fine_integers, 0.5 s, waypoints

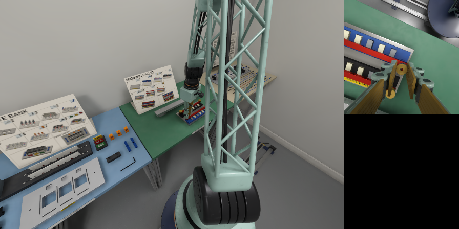R 481 -297 83, 0 0 -100, -28 96 0, 23. Camera 45 162 717, 56 -41 -72, -59 -81 0
48144,-29699,8277,4456,-31092,24,2319

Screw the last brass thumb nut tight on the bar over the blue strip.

47632,-29844,7660,4428,-31074,33,1450
